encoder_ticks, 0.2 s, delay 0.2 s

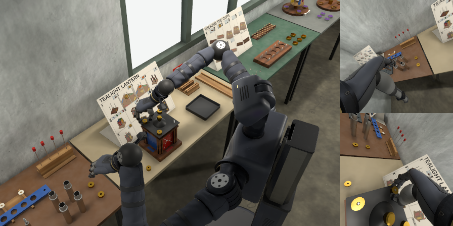R joints 116 35 -117 107 78 -47 51, 558 -74 188, 0 -1 -100, 88 47 0, 17, tips 16 30 124, 24 62 126, 7 62 125, -10 41 57, -21 40 52. L joints 67 63 -18 119 76 -113 38, 443 343 347, 0 0 -100, -100 0 0, 96, tips 15 12 123, 21 -106 124, 4 -106 125, -13 -107 122, -28 -104 102. Torso joints 606. Base. Camera -26 826 1287, 32 -64 -70, -90 -45 0
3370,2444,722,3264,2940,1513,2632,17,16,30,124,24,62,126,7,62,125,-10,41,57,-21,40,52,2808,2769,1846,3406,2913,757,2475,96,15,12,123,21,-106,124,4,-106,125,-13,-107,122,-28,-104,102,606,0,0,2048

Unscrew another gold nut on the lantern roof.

3216,2494,895,3139,3244,1490,1941,3,15,41,121,23,54,123,6,57,123,-11,42,56,-21,42,51,2805,2770,1846,3408,2912,760,2475,96,15,12,123,21,-106,124,4,-106,125,-13,-107,122,-28,-104,102,608,0,0,2048
